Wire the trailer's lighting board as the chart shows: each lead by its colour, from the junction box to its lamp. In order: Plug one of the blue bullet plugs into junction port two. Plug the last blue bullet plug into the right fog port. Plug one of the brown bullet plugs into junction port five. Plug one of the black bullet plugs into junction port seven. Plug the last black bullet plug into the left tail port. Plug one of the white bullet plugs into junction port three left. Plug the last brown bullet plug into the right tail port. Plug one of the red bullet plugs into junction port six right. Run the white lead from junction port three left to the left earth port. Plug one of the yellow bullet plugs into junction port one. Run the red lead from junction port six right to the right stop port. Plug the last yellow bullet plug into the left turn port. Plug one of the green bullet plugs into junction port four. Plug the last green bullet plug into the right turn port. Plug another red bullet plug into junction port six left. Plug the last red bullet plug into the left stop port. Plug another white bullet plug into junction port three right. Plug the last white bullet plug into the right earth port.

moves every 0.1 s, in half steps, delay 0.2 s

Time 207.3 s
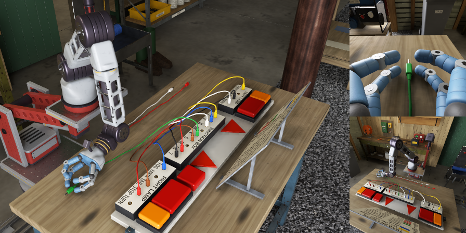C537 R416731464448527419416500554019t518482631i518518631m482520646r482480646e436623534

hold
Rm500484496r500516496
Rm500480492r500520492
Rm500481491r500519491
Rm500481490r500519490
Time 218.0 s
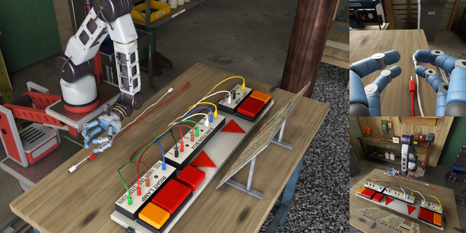C537 R427720502447526419416500555019t518482631i518518631m482520646r482481646e448611561

R505542523501518499500
R505550520
R500540508
R499532501
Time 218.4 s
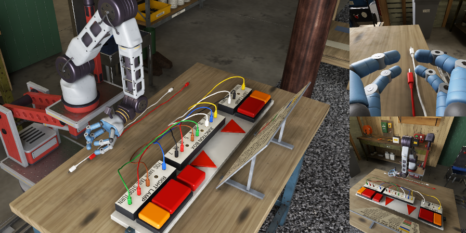C537 R427726505441527424421500561019t518482631i518518631m482520646r482481646e453614560

R500522500
hold
hold
hold
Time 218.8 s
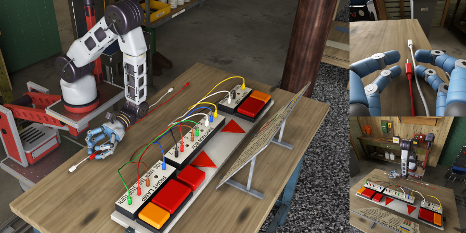C537 R427731506441526424421500561019t518482631i518518631m482520646r482481646e458620557

Rm500485497r500517495
Rm500480492r500520492
Rm500481491r500519491
Rm500481491r500519490
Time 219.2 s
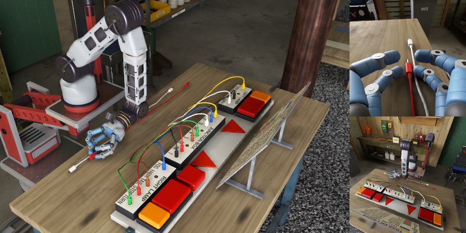C537 R427731506441527424421500561019t518482631i518518631m482514645r482488644e458621557

Rm500481490
hold
hold
hold
